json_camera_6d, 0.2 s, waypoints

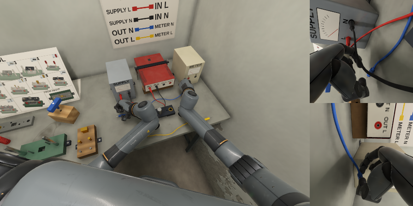R 216 -98 806, 61 -6 79, -53 -77 35, 0, tips 16 35 107, 25 57 108, 6 45 63, -14 43 56. L -188 62 695, -61 59 53, 43 81 -41, 12, tips 17 -27 108, 26 -67 109, 6 -44 75, -13 -41 67. Base. Head 12 55. Camera 635, 0 -58 -82
{"right": {"position": [0.216, -0.098, 0.806], "rotation": [-0.591, 0.633, 0.501, -0.532, -0.772, 0.348], "gripper": 0.000, "thumb": [0.016, 0.035, 0.107], "index": [0.025, 0.057, 0.108], "middle": [0.006, 0.045, 0.063], "ring": [-0.014, 0.043, 0.056]}, "left": {"position": [-0.188, 0.062, 0.695], "rotation": [0.668, 0.023, 0.744, 0.426, 0.807, -0.408], "gripper": 0.012, "thumb": [0.017, -0.027, 0.108], "index": [0.026, -0.067, 0.109], "middle": [0.006, -0.044, 0.075], "ring": [-0.013, -0.041, 0.067]}, "base": [0.000, 0.000, 0.000], "head": [0.207, 0.956]}

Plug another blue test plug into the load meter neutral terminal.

{"right": {"position": [0.215, -0.098, 0.806], "rotation": [-0.591, 0.633, 0.500, -0.532, -0.772, 0.348], "gripper": 0.000, "thumb": [0.019, 0.046, 0.102], "index": [0.024, 0.048, 0.104], "middle": [0.006, 0.045, 0.063], "ring": [-0.013, 0.043, 0.056]}, "left": {"position": [-0.194, 0.063, 0.704], "rotation": [0.667, 0.020, 0.744, 0.431, 0.806, -0.407], "gripper": 0.013, "thumb": [0.017, -0.027, 0.108], "index": [0.026, -0.068, 0.109], "middle": [0.006, -0.044, 0.075], "ring": [-0.013, -0.041, 0.067]}, "base": [0.000, 0.000, 0.000], "head": [0.206, 0.955]}
